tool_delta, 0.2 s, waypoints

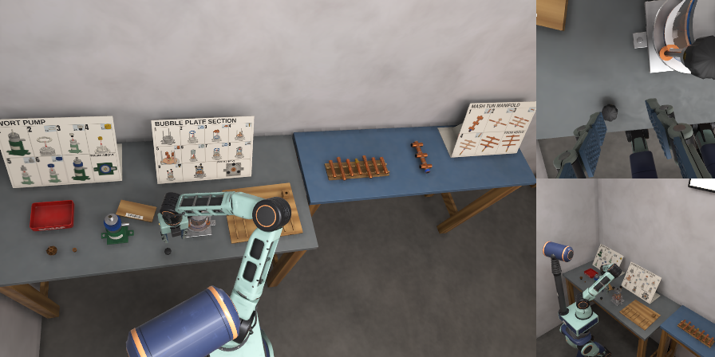R -96 1480 536, 0 100 -1, 94 0 33, 52. Base. Camera 1598, 16 86 48, 98 -18 0

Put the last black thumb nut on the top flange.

R489485520500500463500 B500500500
